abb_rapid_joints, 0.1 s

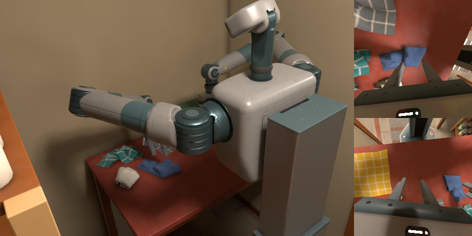R joints 92 41 -104 123 -85 77 -84, 450 -160 192, -17 5 -98, 27 96 0, 50. L joints 92 27 -118 99 -78 63 0, 540 110 105, -21 -9 -97, -88 -41 23, 62. Torso joints 797. Base. Camera -520 660 980, 73 -46 -50, -56 -82 -7
T_ROB_R: MoveAbsJ [92.4,40.7,-104.2,123.2,-85.3,77.0,-83.9], vmax, fine, tool0;
T_ROB_R: g_MoveTo 49.7;
T_ROB_L: MoveAbsJ [92.4,26.9,-118.0,98.9,-77.7,62.5,0.1], vmax, fine, tool0;
T_ROB_L: g_MoveTo 61.6;
Set_torso [797.3];
Set_base [0.0,0.0,0.0];

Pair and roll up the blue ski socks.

T_ROB_R: MoveAbsJ [93.1,40.8,-103.8,123.4,-84.6,77.4,-83.9], vmax, fine, tool0;
T_ROB_L: MoveAbsJ [97.5,24.0,-123.4,112.4,-93.0,58.2,21.3], vmax, fine, tool0;
T_ROB_L: g_MoveTo 63.1;
Set_torso [790.0];
